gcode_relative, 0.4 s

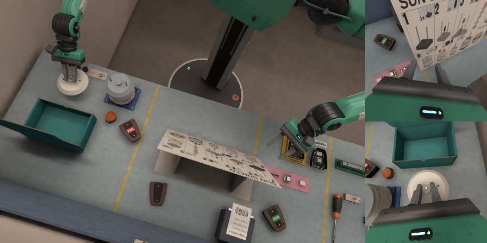R 640 -431 108, 55 25 -79, 41 -91 0, 22. L 465 397 203, 54 -19 -82, -32 -95 1, 50. Base. Camera 849 134 1030, -32 -9 -94, -54 84 11

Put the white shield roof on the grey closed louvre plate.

T1 G91 G1 X-32.5 Y40.0 Z61.7 A-0.2 B0.2 C-4.8 S0.2
